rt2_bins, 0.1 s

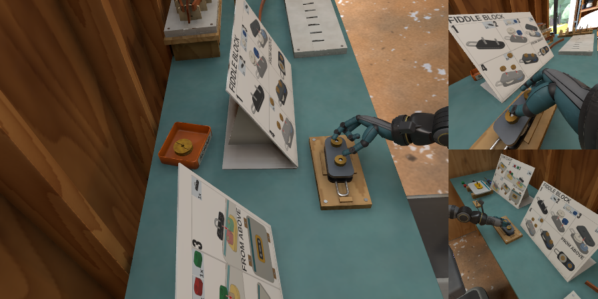R 490 82 84, 79 23 -56, 28 -96 0, 24, tips 13 14 105, 13 65 105, 6 37 62. Base. Camera 677 622 724, 10 -65 -76, -99 -2 -12

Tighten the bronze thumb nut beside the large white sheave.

0 128 131 128 128 127 140 179 128 128 128 128 128 128 128 128 128 128 128 128
